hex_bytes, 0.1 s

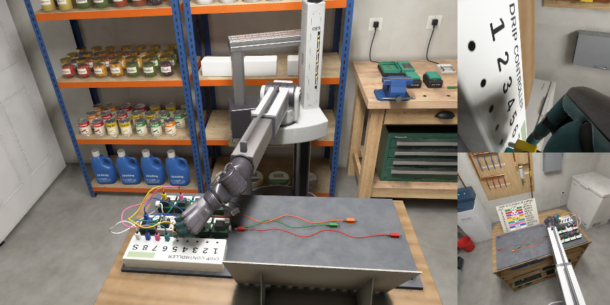R -217 833 865, -79 57 22, -27 0 -96, 0, tips 16 39 122, 16 62 122, 7 32 69, -8 29 63, -17 31 56. Base. Camera 925, -4 54 84, 100 7 0

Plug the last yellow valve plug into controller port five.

8117FE80D800800800FFF800800800800800800800800800800800800800800800800800800
